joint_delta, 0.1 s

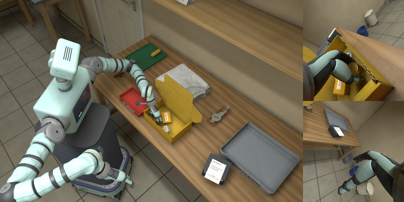R joints 49 104 -23 125 -117 81 -156, 445 -340 285, -1 0 -100, 100 0 -1, 81, tips 13 -10 103, 18 89 104, 3 90 105. L joints 35 52 -37 117 68 -75 39, 463 156 31, 0 0 -100, -78 62 0, 34, tips 13 -13 104, 17 -59 105, 3 -61 105. Torso joints 227. Base. Camera 702 -630 1269, -19 59 -78, 96 26 -4

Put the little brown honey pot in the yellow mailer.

R501500500500500501500500 L499499499500499500500502t500500500i500498500m500498500 B500500500
